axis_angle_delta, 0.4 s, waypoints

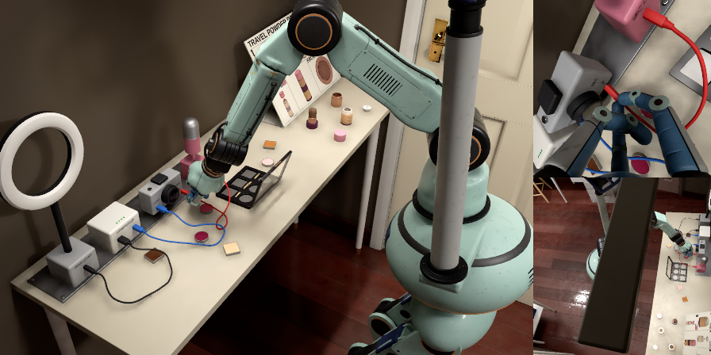R 563 173 175, 55 -7 -83, -83 -8 -55, 13, tips 0 28 100, 7 -2 141, -7 -3 141. Base. Camera -201 1034 1084, 42 -68 -60, -85 -53 0

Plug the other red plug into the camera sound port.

position: 0.8 -0.1 0.1; gripper: 1.6; thumb: 0.0 0.0 0.0; index: -1.6 -0.2 -1.0; middle: 1.6 -0.2 -1.0
base: 0.0 0.0 0.0
